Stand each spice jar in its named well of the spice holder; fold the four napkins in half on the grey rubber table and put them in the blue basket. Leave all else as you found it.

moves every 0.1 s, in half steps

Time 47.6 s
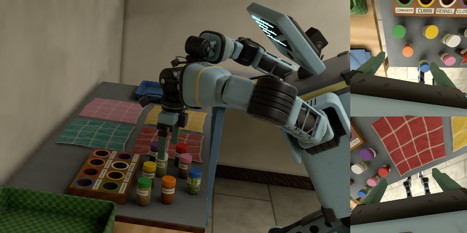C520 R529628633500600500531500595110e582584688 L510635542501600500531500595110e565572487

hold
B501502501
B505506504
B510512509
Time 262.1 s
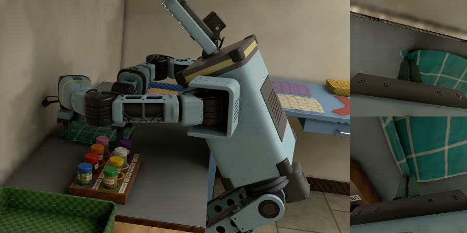C520 R466676630500600500510500599004e494614702 L416677634500600500509500600004e455617569

R500504502502500500497 L500504500500500500497
hold
hold
hold
R500498502 L500496502
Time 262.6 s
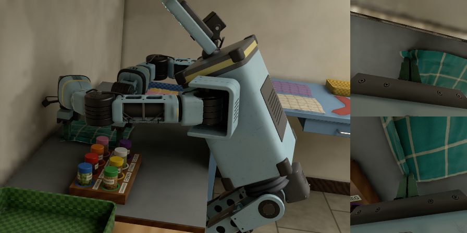C520 R466676630500600500510500599002e494614702 L416677634500600500510500600002e455617569

R500488502500500500505 L500488502500500500505
R501478504 L499478504
R501470506 L501470504
R500464512498500502500 L502464512499500504500
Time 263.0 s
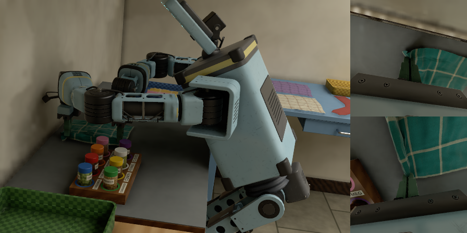C520 R466671631499600500510500599002e494611703 L416672635500600500510500600002e455615569

R501458520497500504500 L501458520497500506500e498470518
R502460529495500505500 L502458531495500505500
R503462537495500507500 L503462537495498507500
R504468543495498509500e512476558 L504470543495498509500
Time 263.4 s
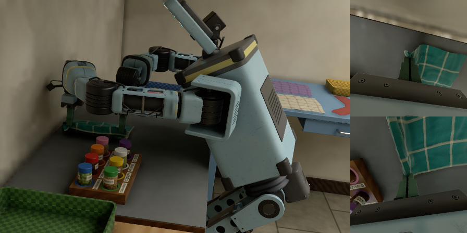C520 R466662638494600497510504599002e495607711 L416664642494600497509504600002e454609575

R504472549494498511500e516478563 L504472549494500511500
R505478553495500509500e520486565 L503478553492500511500
R503482555492500511500 L503482557492500513500
R503490557492500511500 L504488559494500513500
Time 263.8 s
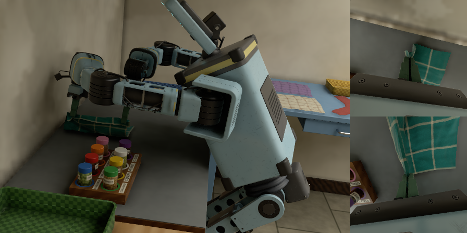C520 R467658650485599491509510599002e499603725 L417659654486599491508510599002e455606587

R504496559494498511500 L504494559494498513500
R505502557494498511500 L503502557494498513500
R505508555492498511500 L503508557494498513500
R505516551492498511500 L503514553494500511500
